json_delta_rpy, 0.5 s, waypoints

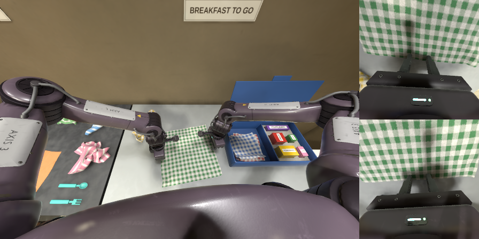R 391 -238 16, 0 0 -100, 100 4 0, 38. L 375 56 16, 0 0 -100, -100 -4 0, 38. Base. Head -8 54. Camera 129 -12 670, 58 -8 -81, -14 -99 0

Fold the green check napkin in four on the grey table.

{"right": {"position": {"x": -0.3, "y": -0.2, "z": -5.9}}, "left": {"position": {"x": -0.4, "y": -0.3, "z": -6.3}}}
